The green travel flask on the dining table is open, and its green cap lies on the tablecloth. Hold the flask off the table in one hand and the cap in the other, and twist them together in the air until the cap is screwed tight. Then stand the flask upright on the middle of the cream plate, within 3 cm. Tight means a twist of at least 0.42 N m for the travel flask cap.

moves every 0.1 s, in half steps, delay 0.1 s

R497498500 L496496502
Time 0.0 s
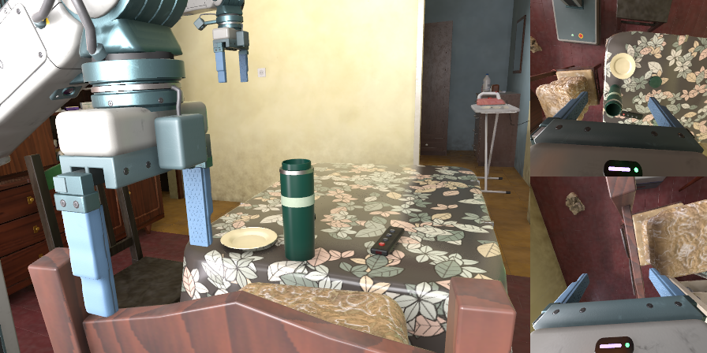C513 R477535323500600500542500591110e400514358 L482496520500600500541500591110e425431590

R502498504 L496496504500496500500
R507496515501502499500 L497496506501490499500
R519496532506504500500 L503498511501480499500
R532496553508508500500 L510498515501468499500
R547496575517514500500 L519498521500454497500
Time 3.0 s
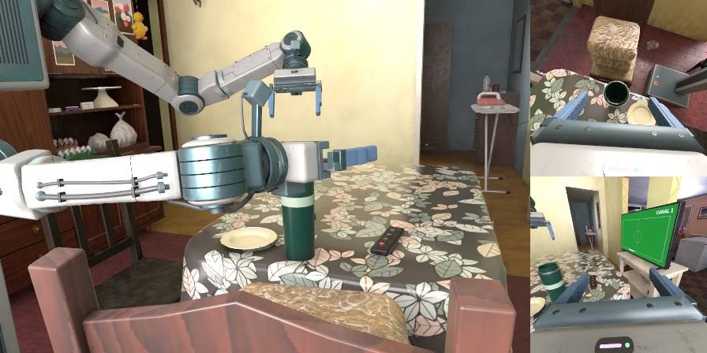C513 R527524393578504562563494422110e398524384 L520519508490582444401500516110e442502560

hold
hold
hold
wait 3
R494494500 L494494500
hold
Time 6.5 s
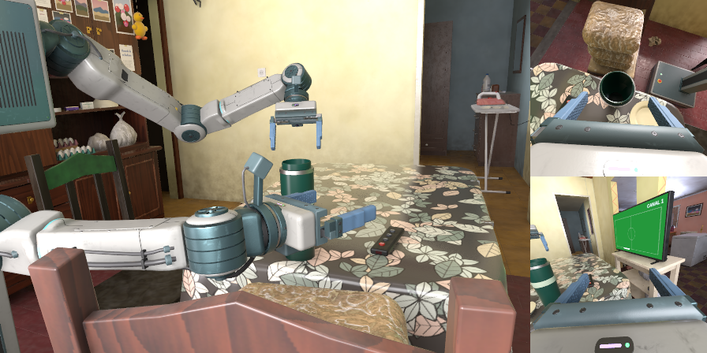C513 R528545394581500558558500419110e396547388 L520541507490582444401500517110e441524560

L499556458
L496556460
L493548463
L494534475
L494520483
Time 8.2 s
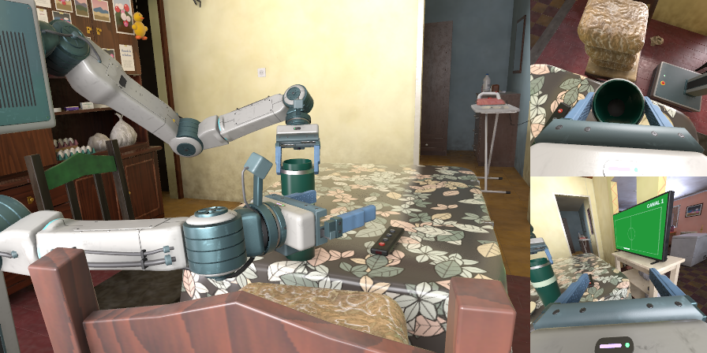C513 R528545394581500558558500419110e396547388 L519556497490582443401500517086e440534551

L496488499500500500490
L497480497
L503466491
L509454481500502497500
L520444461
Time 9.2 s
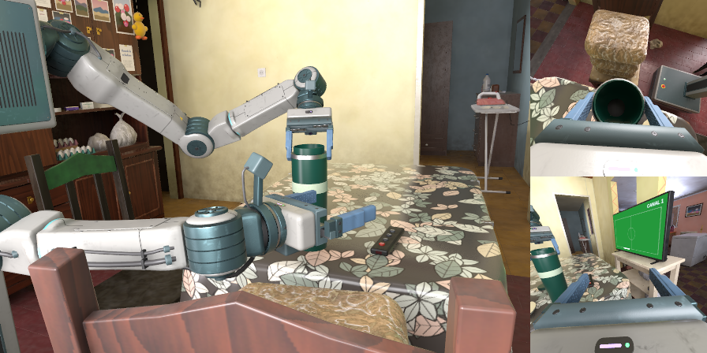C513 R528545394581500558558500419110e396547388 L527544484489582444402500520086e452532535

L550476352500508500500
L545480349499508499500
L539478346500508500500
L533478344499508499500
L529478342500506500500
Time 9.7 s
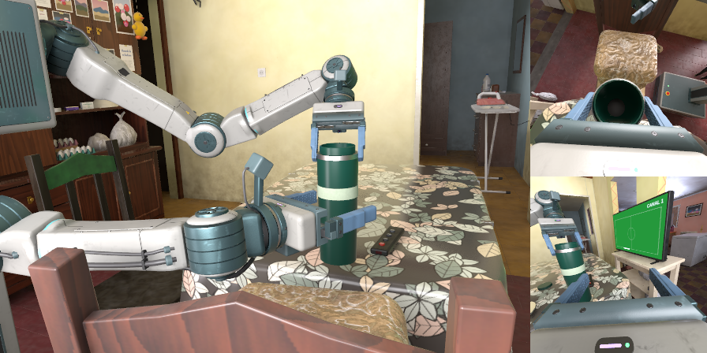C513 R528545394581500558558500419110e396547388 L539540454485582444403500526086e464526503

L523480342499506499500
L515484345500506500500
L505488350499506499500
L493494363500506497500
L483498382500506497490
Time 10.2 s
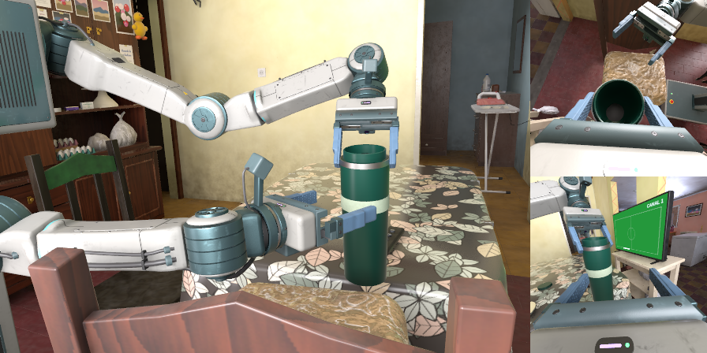C513 R528545394581500558558500419110e396547388 L544537421482582445405499531085e469512478

L475498407500504497490
L474498431500502500490
L475496457
L478496476500500500490
L484494490499500499490
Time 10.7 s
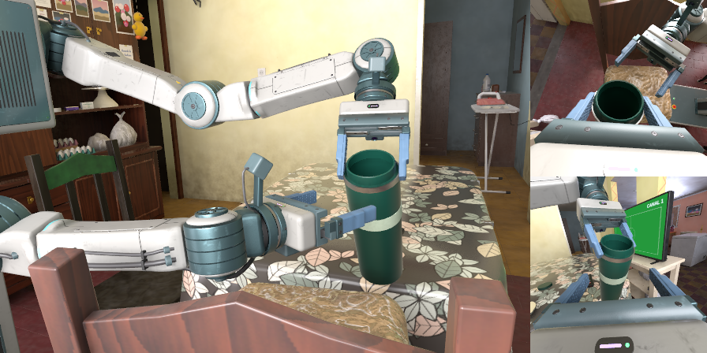C513 R528545394581500558558500419110e396547388 L541538402481582446406500534084e467506465

L490496496497500500490
L493494499
hold
L494494500500500500500
hold
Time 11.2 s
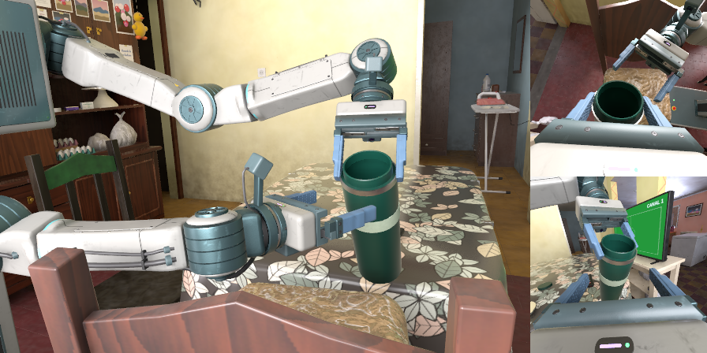C513 R528545394581500558558500419110e396547388 L539538401481582446406500534084e466508465

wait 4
R500494503
R506494508
R517492517
R526490525
R538488533
R548488540
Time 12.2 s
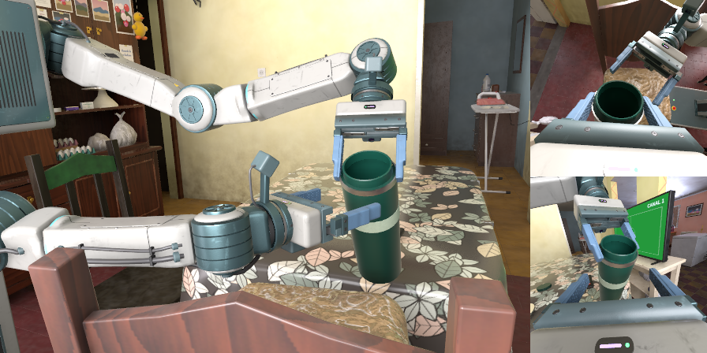C513 R531544396581500558558500419110e398545389 L539538401481582446406500534084e466508465

R553490543
R555492544
R546494539
R537496530
R525494521501502501500
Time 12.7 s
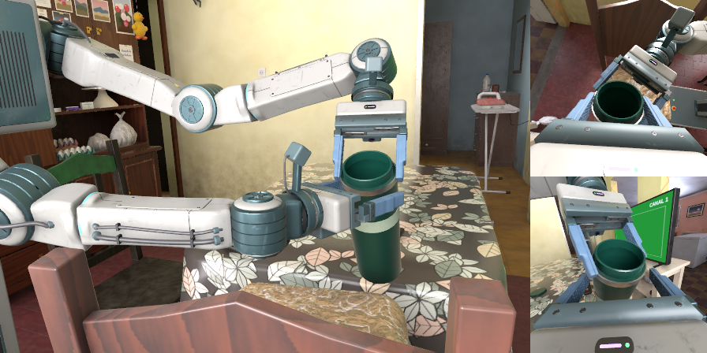C513 R542543405581500558558500419110e408535390 L539538401481582446406500534084e466508465

R514494514
hold
R499496501500500500500
hold
R493494499500500500460
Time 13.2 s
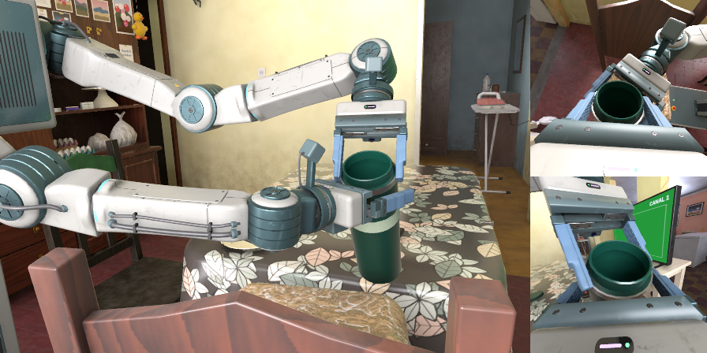C513 R546543408582500558558501418110e412529389 L539538401481582446406500534084e466508465

R493494499500500500460
R494494500500500500460
hold
hold
R494496497499500499460
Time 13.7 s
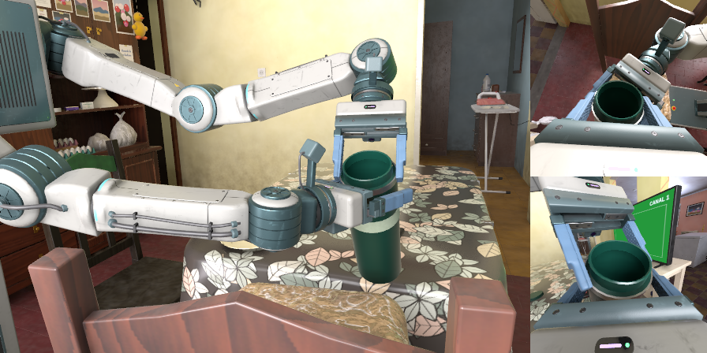C513 R546543408581500558558501419095e412529389 L539538401481582446406500534084e466508465

R496496493499502499490
R496496493499502499490
R496496493499502499490
hold
R496494493496504499500 L494496503
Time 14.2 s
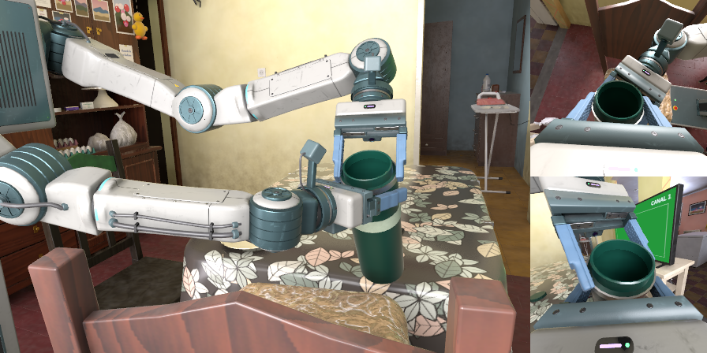C513 R546543409581500559559502419089e412528389 L539538400481582445406501534084e466508465

hold
hold
hold
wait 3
R493494499500500500500
hold
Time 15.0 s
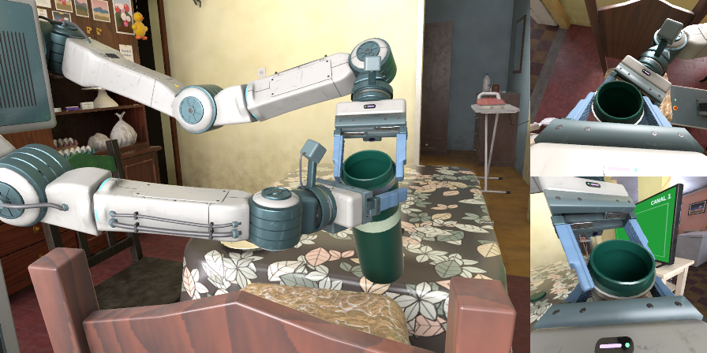C513 R546543409581500559559502419088e412529389 L539538400481582445406501535084e466508465

hold
hold
R493494499500500500500
hold
hold
hold
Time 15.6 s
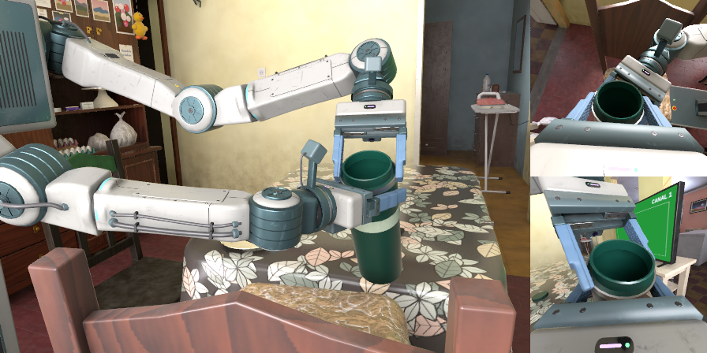C513 R546543409580500560560504420088e412528389 L539538401481582446406500534084e466508465

R494494497
R494494497499502499522
hold
hold
hold
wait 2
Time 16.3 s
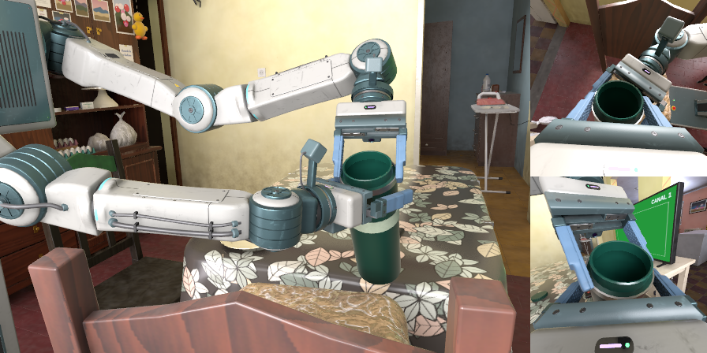C513 R546543409581500559559503419110e412529389 L539538401481582446406500533084e466508465

R496492499 L496490499
R496486496497502497500 L496484499
R497478492496502496500 L494476497497500500500
R494470492 L493468496493500502500
R491468492 L493464496487500505500
R488468492500496500500 L491462495480500506500
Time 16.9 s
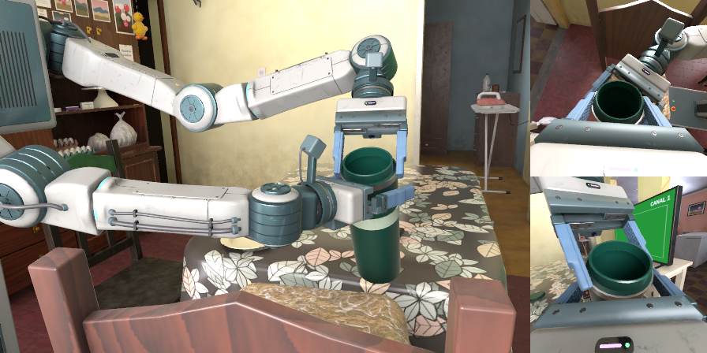C513 R546541408581500558558501419110e412529389 L539536400480581445406500534084e467507465

R488472492500494500500 L491464492475500509500
R488478489500494500500 L491468489469500509500
R488480486500494500500 L490472488466500512500
R487482485500494500500 L491474489464500512500
R487484488501492499500 L490476490465500514500
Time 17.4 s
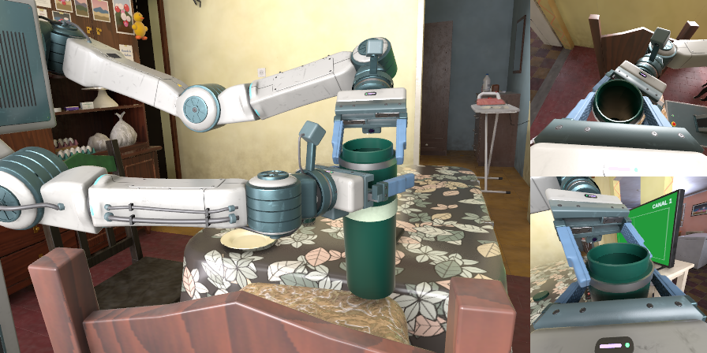C513 R545537406579500561561501421110e412530388 L538530398475567430406500534084e468508468

R488486489 L491478492468500511500
R490488490500494500500 L491480492475500509500
R491488492500496500500 L491484495480500506500
R491490495
hold
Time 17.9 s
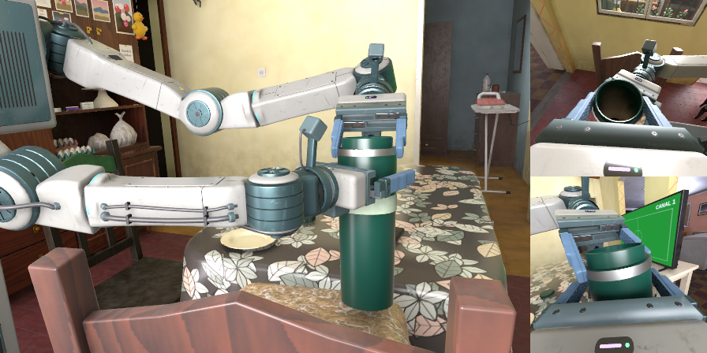C513 R544534404577500564564501423110e412529386 L537526396470548418406500534084e468510472

L494494500497500500500
hold
hold
hold
hold
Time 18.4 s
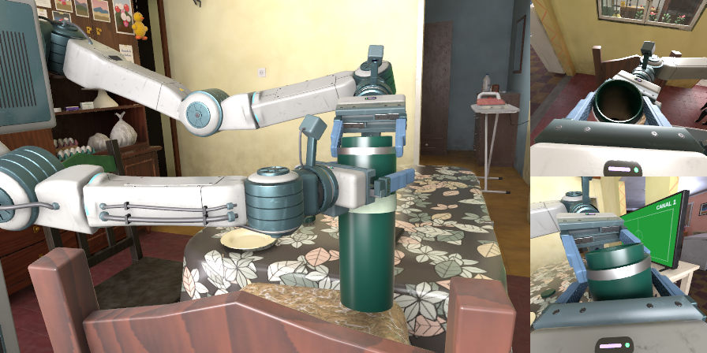C513 R544534403576500565565501424110e412529385 L537526396470546416406500534084e468511472

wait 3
R493494499 L493492499
hold
R493494499
hold
hold
L494494500503500500500
L494494500507500498500
L493494499514500497500
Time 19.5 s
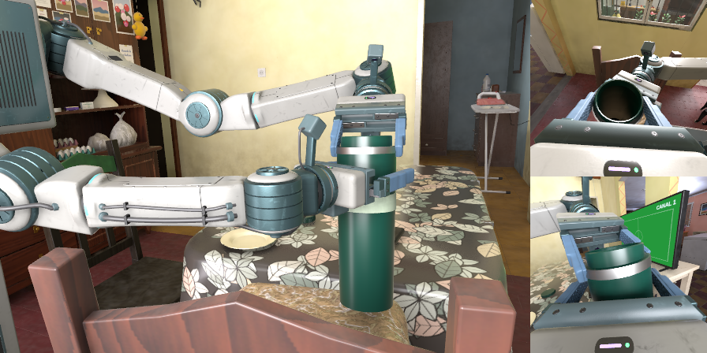C513 R544534403576500565565501424110e412529385 L537526396470546417406500534084e468511472

L493494499515500495500
L493496499515500495500
L493496499513500495500
L493494499508500497500
hold
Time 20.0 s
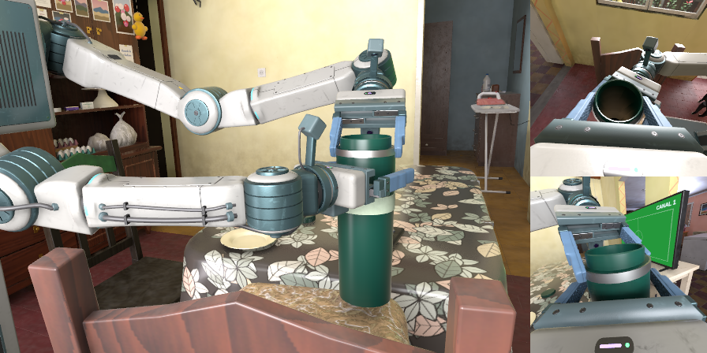C513 R543534403576500565565501424110e412529385 L537526396472556422406499533084e468510470

hold
R494494500499500499460
R494494500499500499460
R494496500500500500460
R494496500
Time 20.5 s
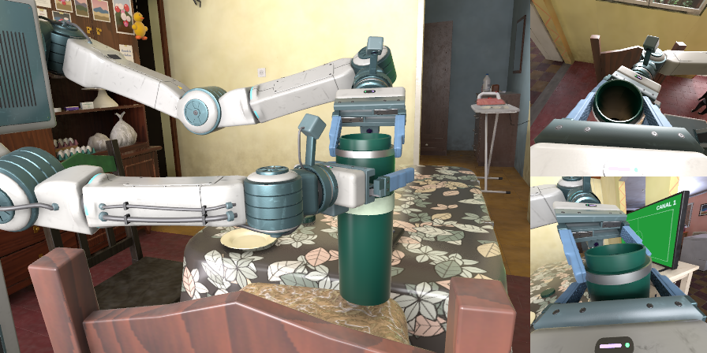C513 R543534403576500565565500424110e412529385 L537526396472557423406499533084e467509469

hold
R494494500500500500460
R494494500500500500490
R494494500500500500490
R494494500499500499490
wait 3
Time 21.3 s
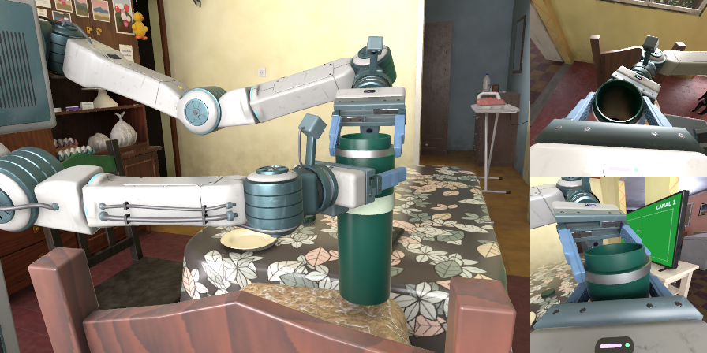C513 R544534403576500564564500424085e412529385 L537526396472557423406499534084e467509470

hold
hold
L496496499501500499526
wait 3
L494498500
hold
R494494500 L496496504
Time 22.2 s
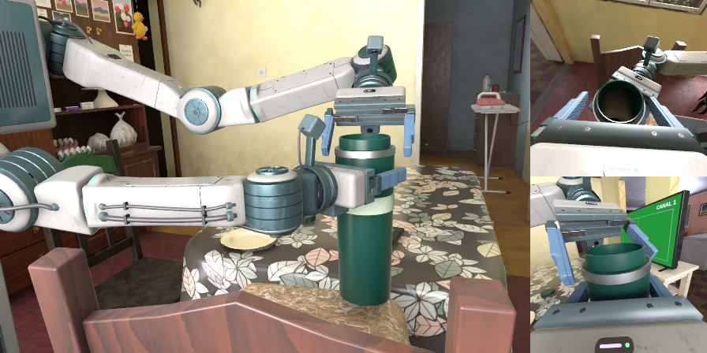C513 R543534403576501564564500424085e412529386 L537526396472558423406499534110e468509469

L497490509
L502482518
L509476531
L519472543
L531470552
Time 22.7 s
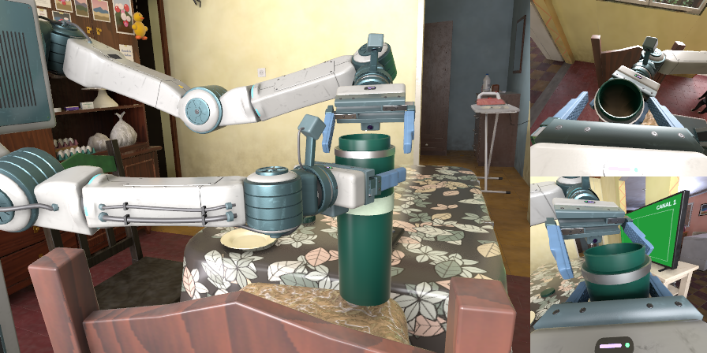C513 R543534403576500564564500424085e412529386 L538524398472558423406499533110e468509471

L540474557
L545476557
L541486558
L534494560
L523510569501498501500
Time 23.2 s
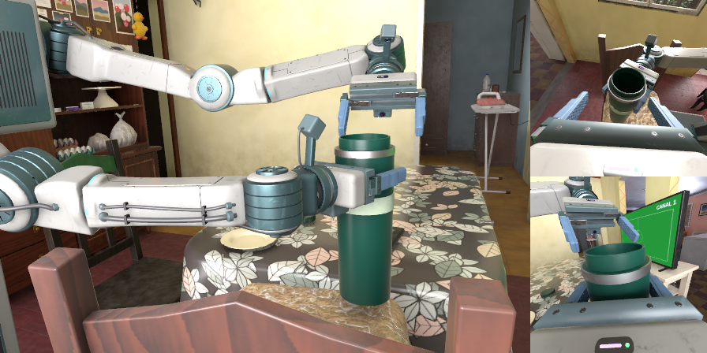C513 R543534403576501564564500424085e412529386 L547520410472557423406499534110e474496476

L515522580
L509538597501496501500
L505552613504494501500
L501566626506490503500
L497576633509488503500
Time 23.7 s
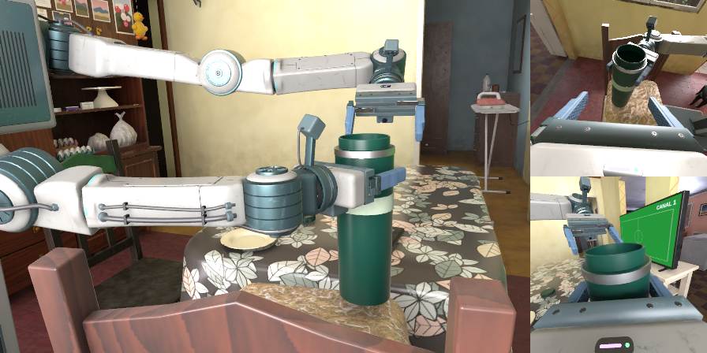C513 R543534403576500564564500424085e412529386 L552526427473558423405498532110e477491485

L493580635510484504500
L492582633511482505500
L490584632513478507500
L490586632514476508500
L489586633517474508500
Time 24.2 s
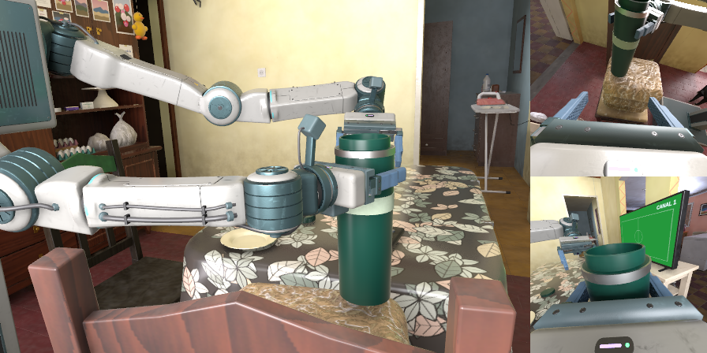C513 R543534403576501564564500424085e412529385 L553544455479562425402492520110e473509502

L488584635519470509500
L486582636522466512500
L485578640524462512500
L483574642526460514500
L481570645527456515500
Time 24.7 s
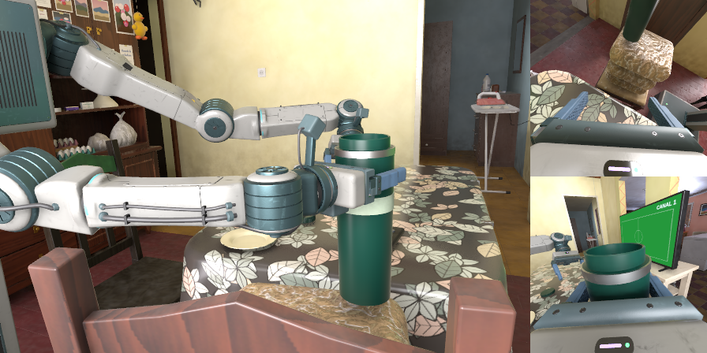C513 R543534403576501565565500424085e412529385 L552562484490571431401483497110e466520519

L478564648529454516500
L475560651531450516500
L471556652534448516500
L467552654536444518500
L461548654536442518500
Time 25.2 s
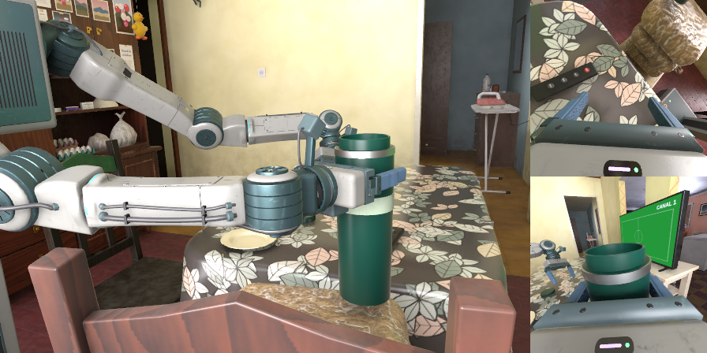C513 R543534403576501565565500424085e412529385 L548577515502584446411477460110e456526537

L455544654537440519500
L448542653539438520500
L443540650540436522500
L440538641539438520500
L439534630537442519500
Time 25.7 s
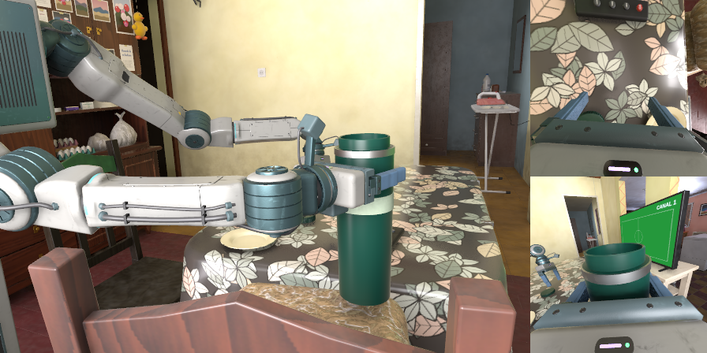C513 R543534403576500565565500424085e412529385 L539587547507596474441482421110e445528552

L445530610533450515500
L453524587527458512500
L463518562520470508500
L477512536511482505500
L485508516506490503500
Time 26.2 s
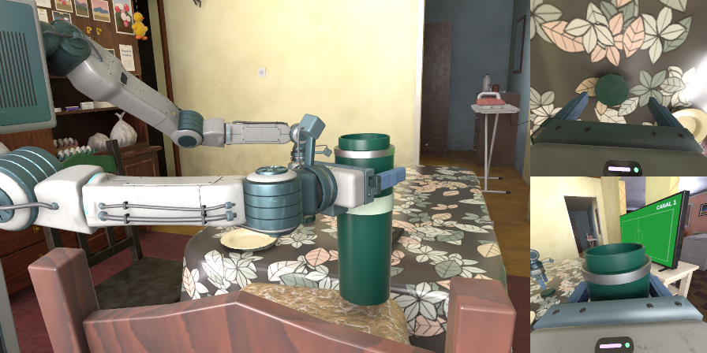C513 R543534403576501564564500424085e412529385 L529594570501600497474498403110e439528559

hold
L494498500
hold
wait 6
L499496499
hold
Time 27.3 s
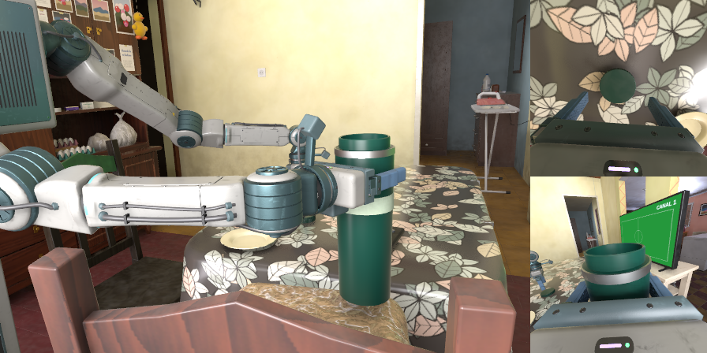C513 R543534403576501564564500424085e412529385 L528596572500600500478500402110e438528560

hold
hold
hold
L499500499
L500508500
L503522500
